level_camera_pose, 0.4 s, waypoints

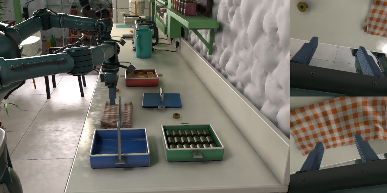R -134 457 1236, 2 100 -1, 1 -1 -100, 64. L -188 392 1445, 0 100 0, 1 0 -100, 80. Base. Camera 534, 0 34 94, 100 0 0
R467614559502600499501499400064 L453598611500600500501500400080 B500500500

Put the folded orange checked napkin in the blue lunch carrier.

R470630560500600500502500400064
